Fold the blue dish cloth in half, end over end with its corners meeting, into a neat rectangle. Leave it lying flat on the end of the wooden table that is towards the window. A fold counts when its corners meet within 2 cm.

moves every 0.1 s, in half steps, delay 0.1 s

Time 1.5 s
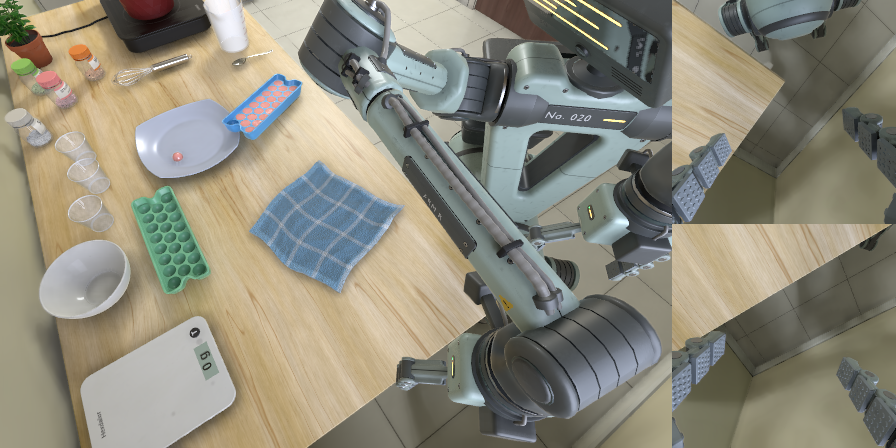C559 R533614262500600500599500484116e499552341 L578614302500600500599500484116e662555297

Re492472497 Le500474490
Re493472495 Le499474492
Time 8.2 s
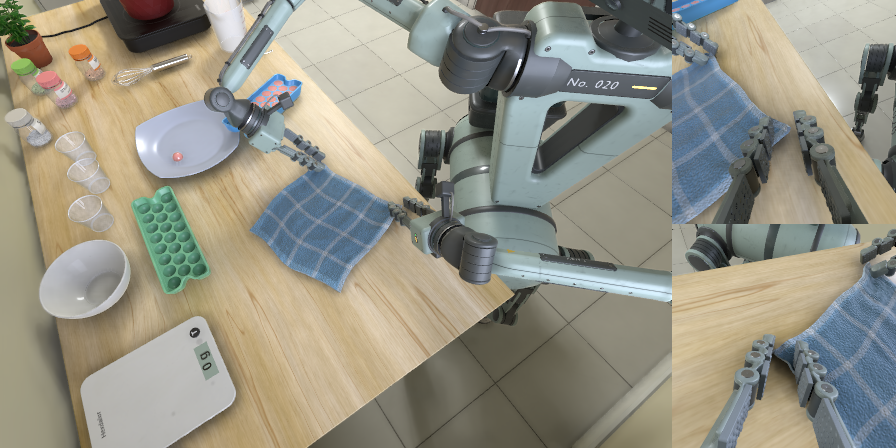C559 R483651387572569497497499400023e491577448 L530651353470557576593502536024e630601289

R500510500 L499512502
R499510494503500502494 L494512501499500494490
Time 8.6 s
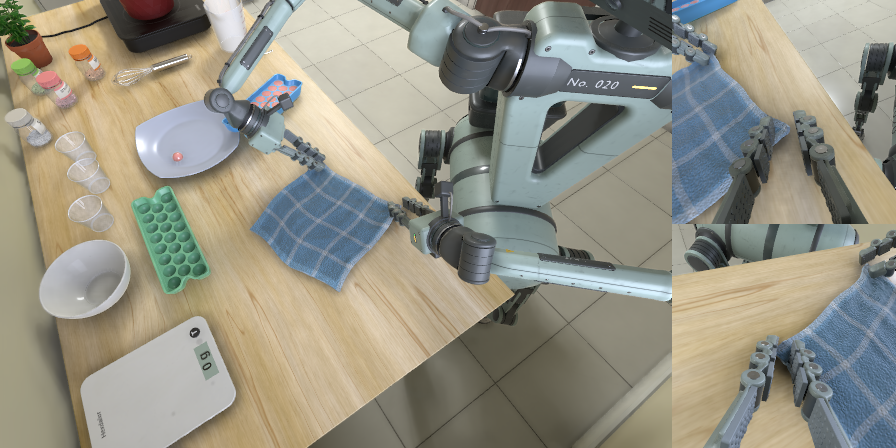C559 R483651386572569497497499400011e490577447 L529651353470557576593501536014e629601289

R499510494503500500494 L494512501498502496493
R498510499502500501500 L499512502500500497494
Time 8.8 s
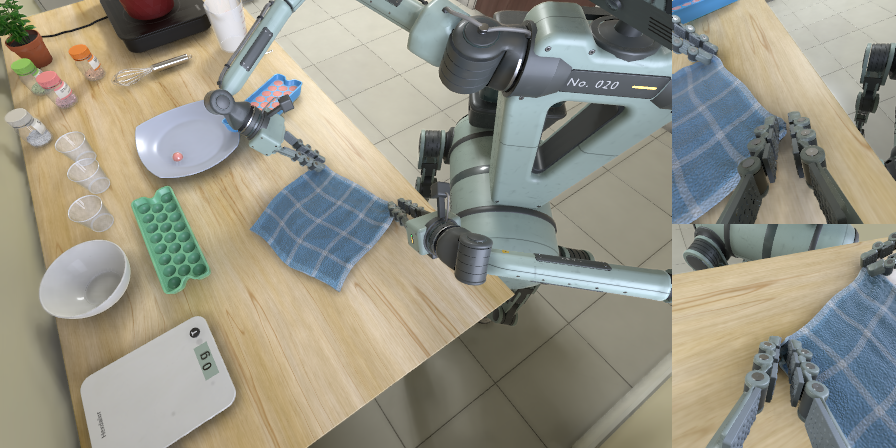C559 R484651385572569498497499400004e490577447 L528651353471558576594501535011e628601290

hold
L502512501500500497495
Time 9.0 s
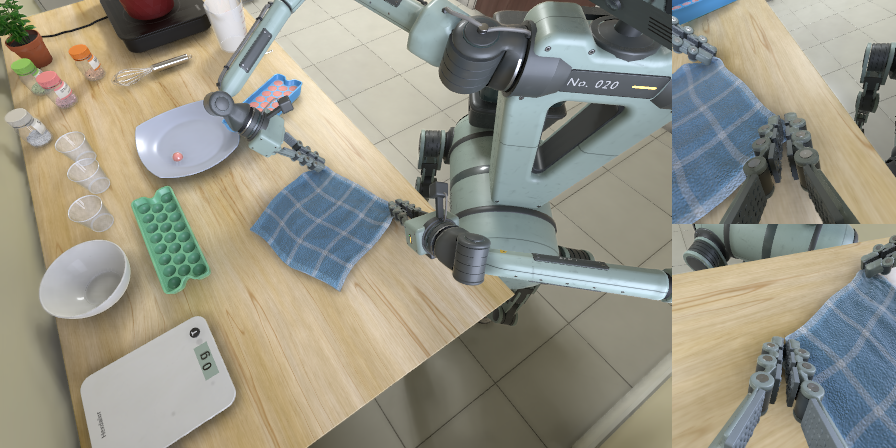C559 R484651385572569497497499400004e490577447 L528651353470557576594501535004e628601289

hold
hold
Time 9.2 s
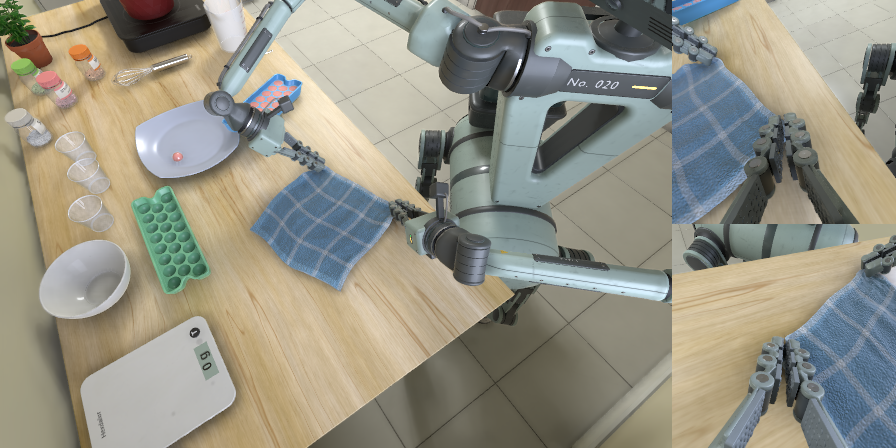C559 R484651385572569498497499400004e490577447 L528651353470557577593501536002e628601289

hold
hold
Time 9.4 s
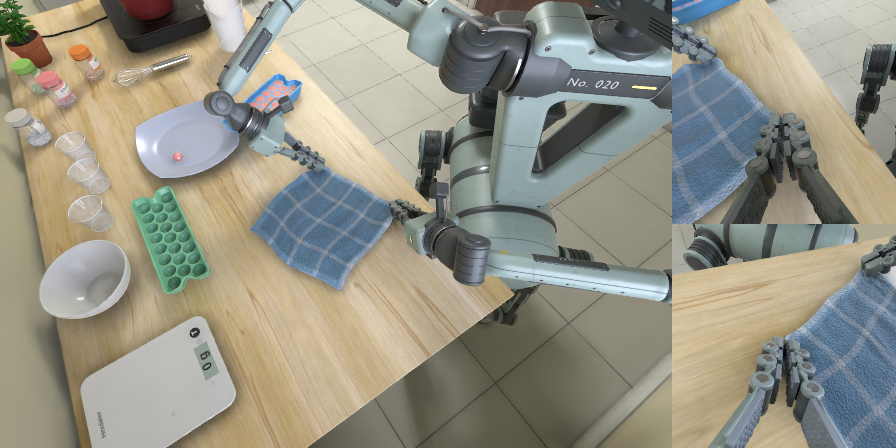C559 R484651385572569498497499400004e490577447 L528651353470557577593501536002e628601289

hold
hold
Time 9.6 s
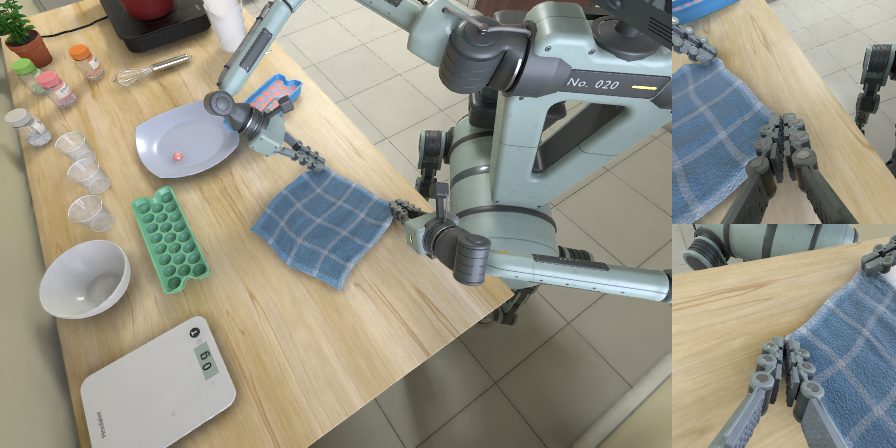C559 R484651385572569498497499400004e490577447 L528651353470557577593501536002e628601289

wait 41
R495498497502502501500 L498500496498500496500
R491486491504506501500 L494488491500496493500
R488470486508512499500 L489470485503490492500
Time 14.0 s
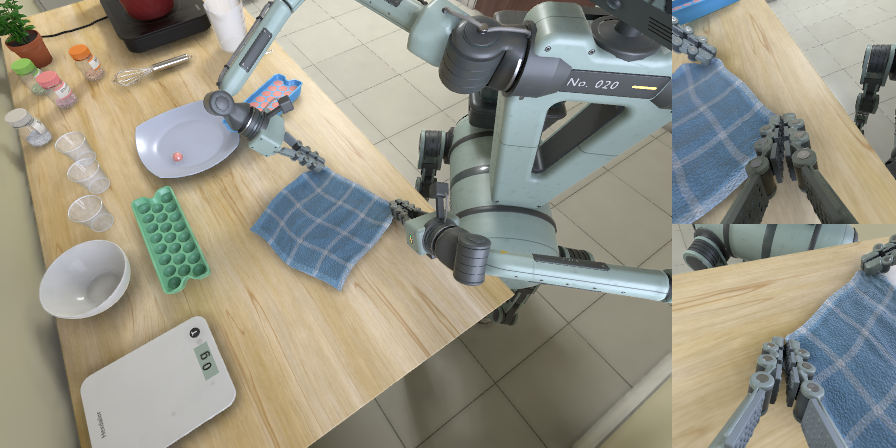C559 R483651384572569497496500400004e490576446 L528651353471558576593500536002e628600289

R485458482511516498500 L489458480507484490500
R481458482515524496500 L488456475509478487500
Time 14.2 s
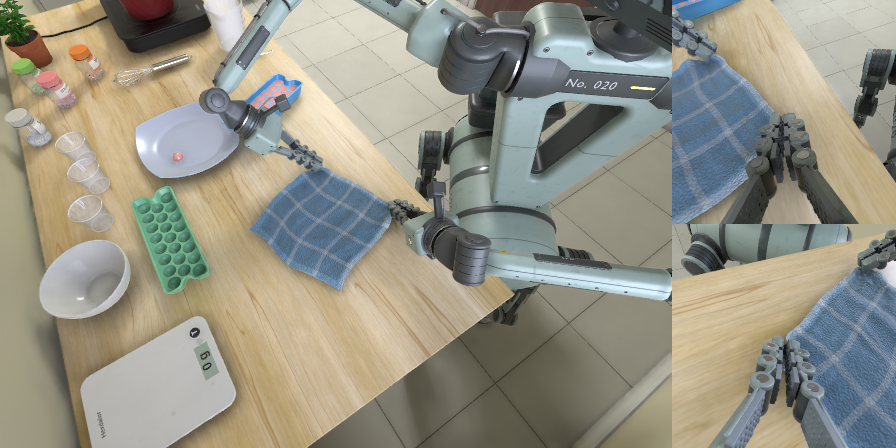C559 R481645382572569495489505401004e489575446 L527646350468557576591495542002e629597289

R478462480517530493500 L487460474511474484500
R476464478517532493500e492492490 L485464472513472482500
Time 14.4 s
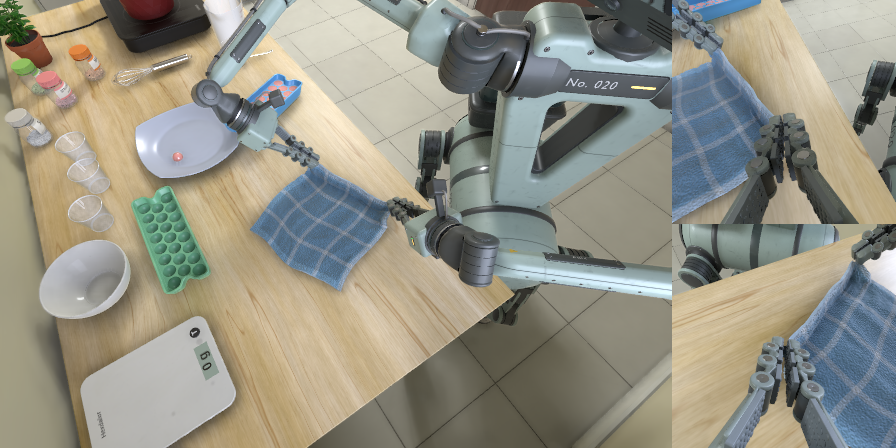C559 R479641380573568492478512403004e489573445 L525641347464556575585487550002e630594288

R477464477519532494500e492494490 L483464471514472483500
R478464472519530494500e494492491 L480464469514470483500
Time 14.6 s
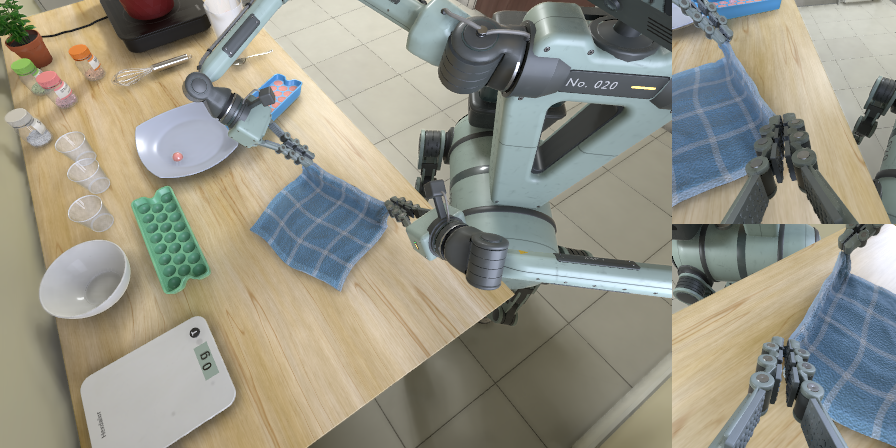C559 R477638378573567488469517406004e488573444 L524638345461555574580481556002e631591287

R476462468519532494500 L479464468513470482500
R472464466516532494500 L475464466513472482500
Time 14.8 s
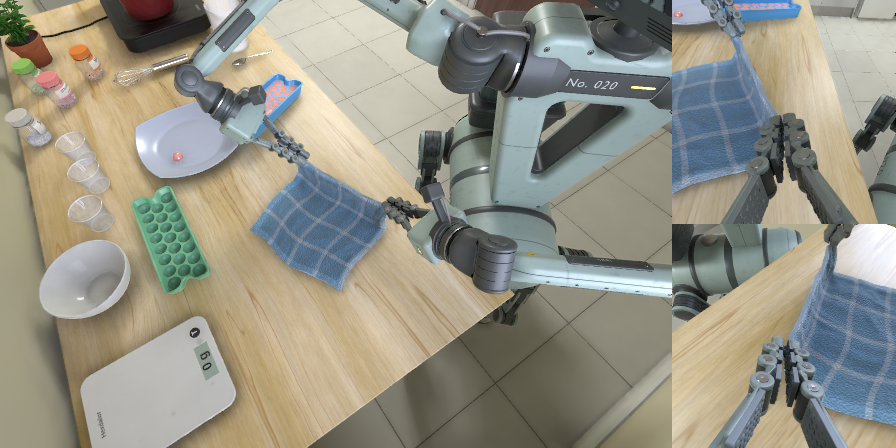C559 R474632373573566484456527414004e487572442 L521633341455553572570471566002e632588287

R474468464516532494500 L474468464513472482500
R473474462519532494500 L473472462513472482500
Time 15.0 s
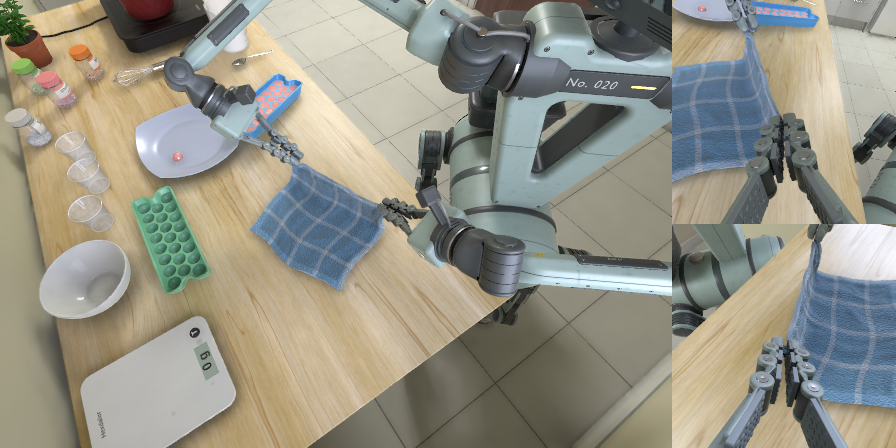C559 R471629369572566479447533422004e486570441 L518629337451553569560463571002e632585287

R472478460519532494500 L472478460513470482500
R467486460519532494500 L470486459513470482500e491468506
